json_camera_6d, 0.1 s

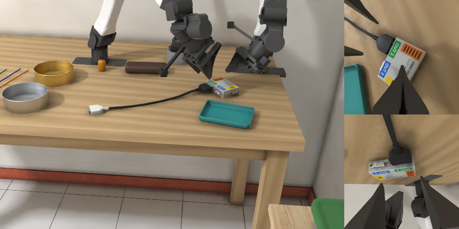R 101 -134 1394, 57 50 65, -53 -38 76, 58. L 186 -152 1422, -58 73 37, 58 4 82, 0. Camera 626, 3 -87 -49
{"right": {"position": [0.101, -0.134, 1.394], "rotation": [-0.624, 0.780, -0.043, -0.530, -0.381, 0.758], "gripper": 0.058}, "left": {"position": [0.186, -0.152, 1.422], "rotation": [-0.580, -0.683, 0.443, 0.576, 0.040, 0.817], "gripper": 0.000}}

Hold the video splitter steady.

{"right": {"position": [0.102, -0.134, 1.395], "rotation": [-0.621, 0.782, -0.047, -0.535, -0.379, 0.755], "gripper": 0.058}, "left": {"position": [0.187, -0.152, 1.422], "rotation": [-0.579, -0.683, 0.444, 0.577, 0.041, 0.816], "gripper": 0.000}}
